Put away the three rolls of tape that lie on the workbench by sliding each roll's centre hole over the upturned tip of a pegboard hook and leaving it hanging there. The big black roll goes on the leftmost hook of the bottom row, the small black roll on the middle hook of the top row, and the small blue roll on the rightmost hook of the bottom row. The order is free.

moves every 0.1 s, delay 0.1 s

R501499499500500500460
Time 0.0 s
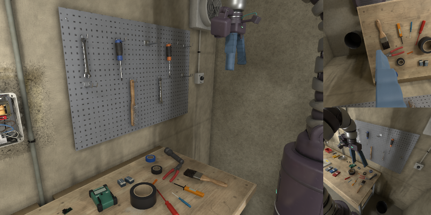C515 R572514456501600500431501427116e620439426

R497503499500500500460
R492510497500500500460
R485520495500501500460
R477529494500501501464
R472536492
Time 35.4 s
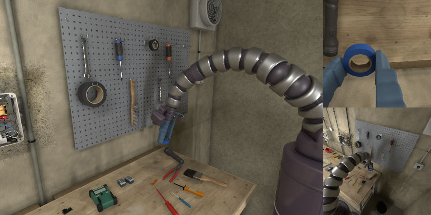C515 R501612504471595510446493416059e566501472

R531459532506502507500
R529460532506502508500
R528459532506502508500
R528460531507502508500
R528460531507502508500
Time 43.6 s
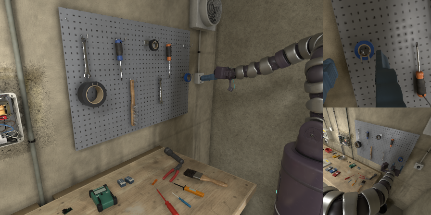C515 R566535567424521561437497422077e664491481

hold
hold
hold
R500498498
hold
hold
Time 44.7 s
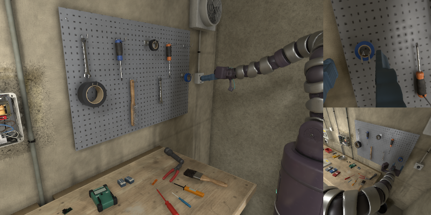C515 R566535567423522561438497422077e663490481

hold
hold
hold
hold
hold
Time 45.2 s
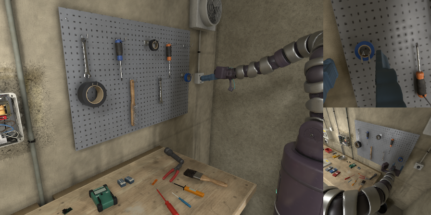C515 R566535567423522561438497422077e663490481

done
